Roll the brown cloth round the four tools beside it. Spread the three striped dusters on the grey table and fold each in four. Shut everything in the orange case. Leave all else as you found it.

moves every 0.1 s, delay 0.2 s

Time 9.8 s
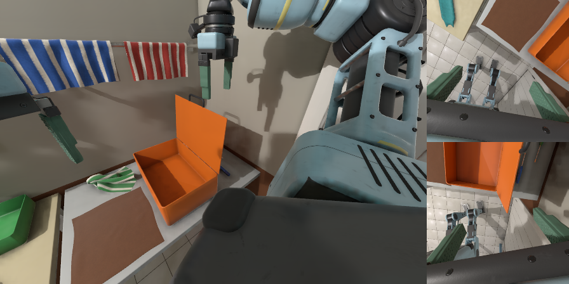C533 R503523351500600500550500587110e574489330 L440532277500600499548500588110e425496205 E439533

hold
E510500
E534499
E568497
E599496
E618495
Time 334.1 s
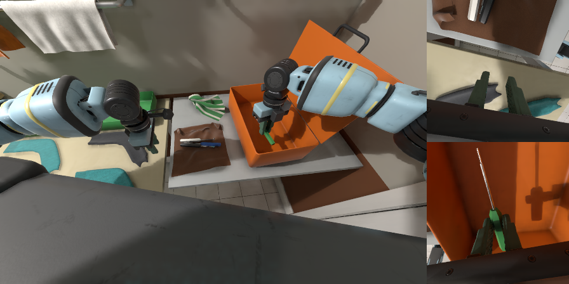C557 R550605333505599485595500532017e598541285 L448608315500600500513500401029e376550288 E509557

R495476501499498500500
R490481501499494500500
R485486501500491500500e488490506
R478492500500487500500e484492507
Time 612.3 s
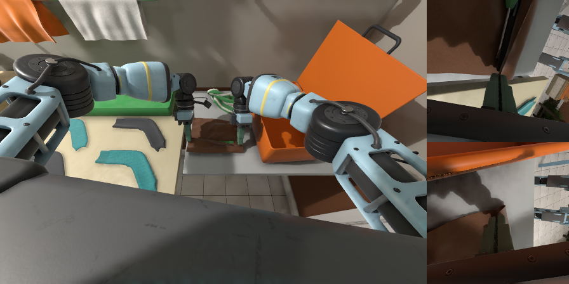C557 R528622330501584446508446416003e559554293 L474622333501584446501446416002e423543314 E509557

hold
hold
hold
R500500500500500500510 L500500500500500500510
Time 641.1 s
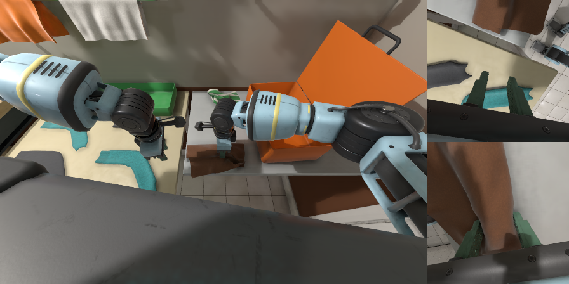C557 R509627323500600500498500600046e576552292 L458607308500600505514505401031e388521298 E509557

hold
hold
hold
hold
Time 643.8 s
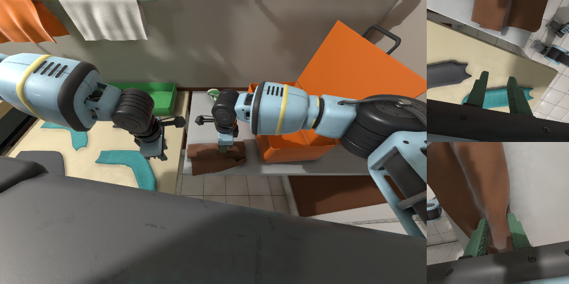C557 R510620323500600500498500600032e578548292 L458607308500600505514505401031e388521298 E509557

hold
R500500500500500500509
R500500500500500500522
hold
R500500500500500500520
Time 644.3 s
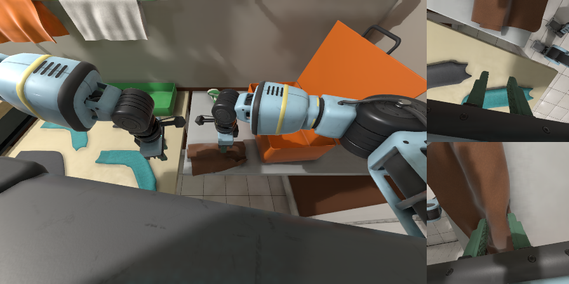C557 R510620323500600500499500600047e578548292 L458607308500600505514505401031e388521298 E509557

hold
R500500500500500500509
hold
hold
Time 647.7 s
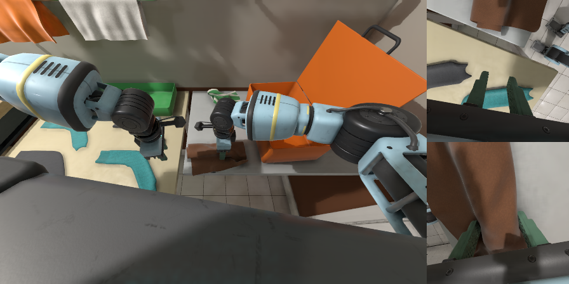C557 R509628323500600500498500600061e576553292 L458607308500600505514505401031e388521298 E509557

R500500500500500500495
hold
R500500500500500500495
hold
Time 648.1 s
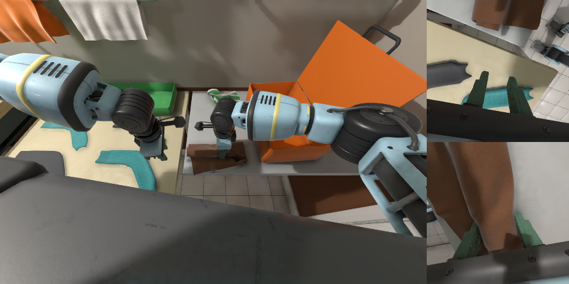C557 R509628323500600499498501600052e576553292 L458607308500600505514505401031e388521298 E509557

R500500500500500500495
hold
R500500500500500500495
hold
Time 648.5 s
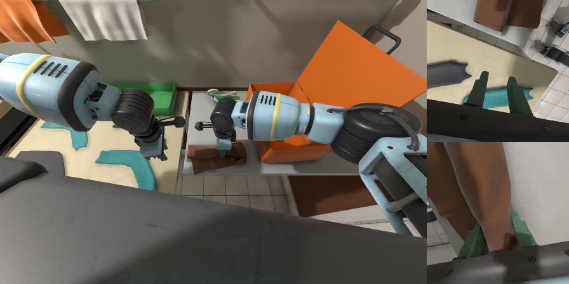C557 R509627323500600500498500600043e576553292 L458607308500600505514505401031e388521298 E509557

R500500500500500500495
hold
hold
hold
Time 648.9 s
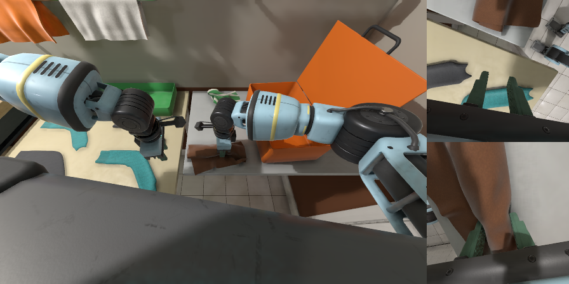C557 R509627323500600500498500600040e576553292 L458607308500600505514505401031e388521298 E509557

hold
hold
hold
R500501500500500500505
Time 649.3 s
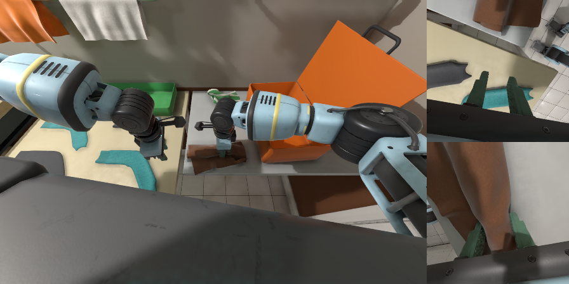C557 R509627323500600500498500600039e576553292 L458607308500600505514505401031e388521298 E509557

hold
R500500500500500500505
R500498500500500500505
R500497500500500500505
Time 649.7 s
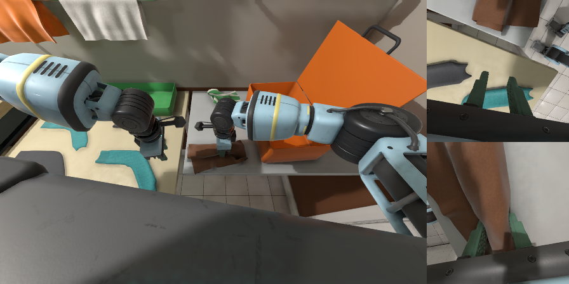C557 R509627323500600500498500600034e576553292 L458607308500600505514505401031e388521298 E509557

R500498500500500500505
R500498500500500500505
R500498500500500500505
R500497500500500500505
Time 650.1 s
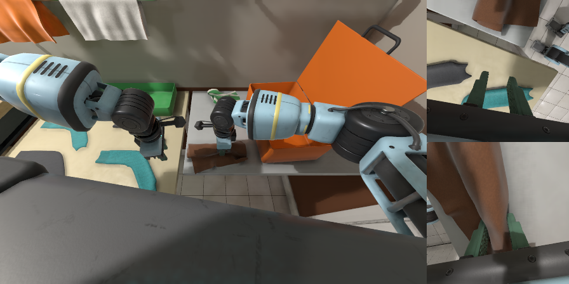C557 R509626323500600500498500600029e576552292 L458607308500600505514505401031e388521298 E509557

R500497500500500500505
R500497500
R500497499500500500505
R500497500
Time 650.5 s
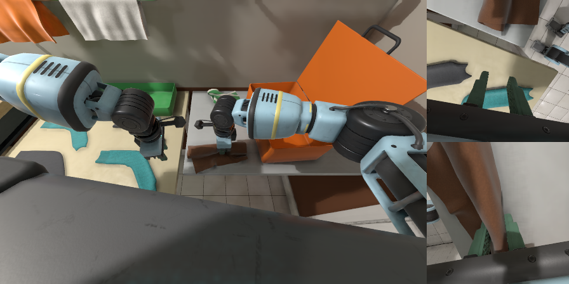C557 R509625323500600500498500600023e576552292 L458607308500600505514505401031e388521298 E509557

R499497500
R499497500
R500497500
R500496500
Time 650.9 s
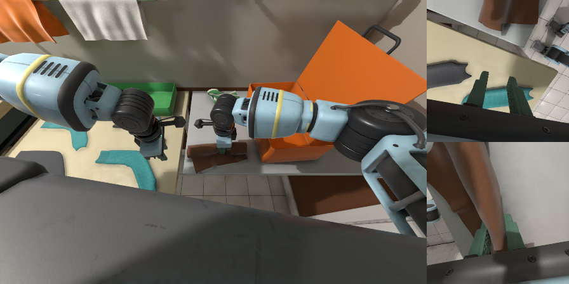C557 R509624323500600500498500600022e577551292 L458607308500600505514505401031e388521298 E509557

R500496500
R500497500
R500497500
R500496500
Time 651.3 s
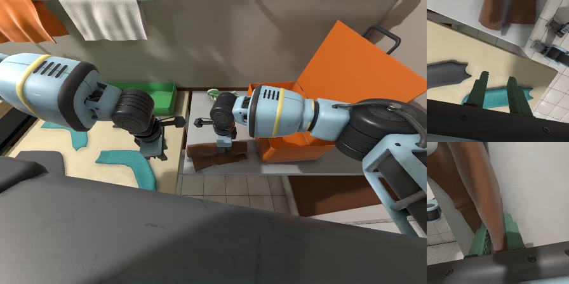C557 R509623323500600500498500600022e577550292 L458607308500600505514505401031e388521298 E509557

R500496500
hold
R500499500
hold
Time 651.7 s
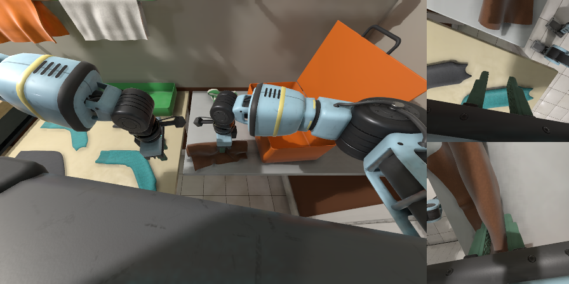C557 R509621323500600500498500600022e577550292 L458607308500600505514505401031e388521298 E509557

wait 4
R500498501500500501500
R500496501500500502500
R501493501500500503500
R502492501500500503500
R501491502500501503500e507494499
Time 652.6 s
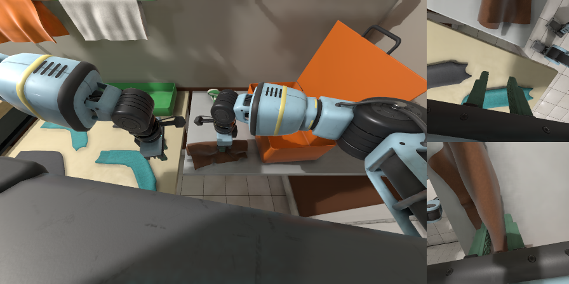C557 R509620323498600500498500600022e579549292 L458607308500600505514505401031e388521298 E509557

R500491502500501504500e507494499
R501491501500500503500
R502491501500500502500
R502491501
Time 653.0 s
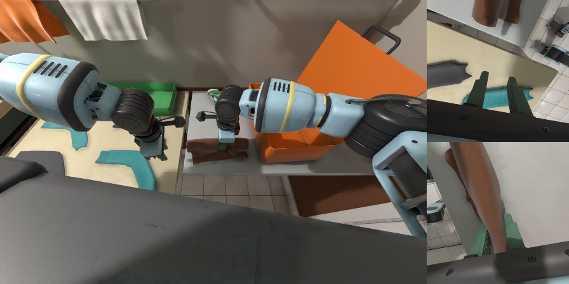C557 R510617324493600500499500600022e582547291 L458607308500600505514505401031e388521298 E509557

R501491501499500501500
R501491502
R502491502500500501500
R502491501
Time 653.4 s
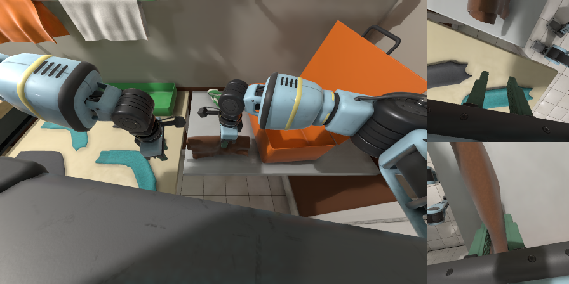C557 R510613324491600499499500600022e583546291 L458607308500600505514505401031e388521298 E509557

R501491501
R501493501
R501495501
R501497501500500501500
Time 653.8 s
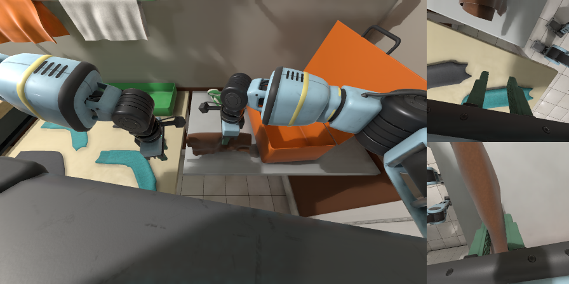C557 R511609325491600500498500600022e584544291 L458607308500600505514505401031e388521298 E509557

hold
hold
R499500500
hold
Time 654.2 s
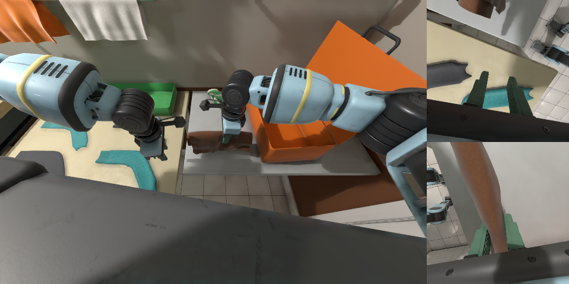C557 R511608325490599500499500600022e584544291 L458607308500600505514505401031e388521298 E509557

hold
hold
R501497501500499500500
R501494502500497500500
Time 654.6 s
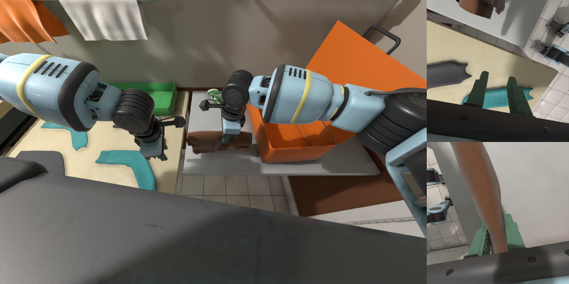C557 R511608325490599500499500600022e584544291 L458607308500600505514505401031e388521298 E509557

R502489503500495500500
R503485504500493500500
R504481506500492500500
R504479507500490500500
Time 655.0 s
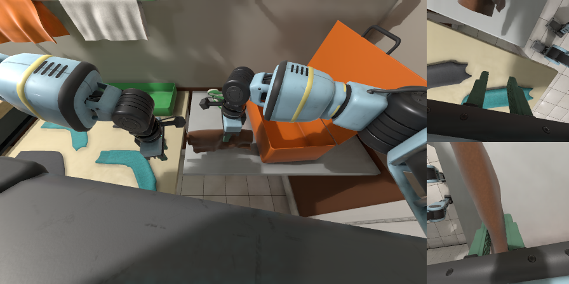C557 R512605326490599499493500600022e584542291 L458607308500600505514505401031e388521298 E509557

R504477508500489500500
R505478508500489500500e497486502
R505481508499489500500e498487501
R507482508500488500500
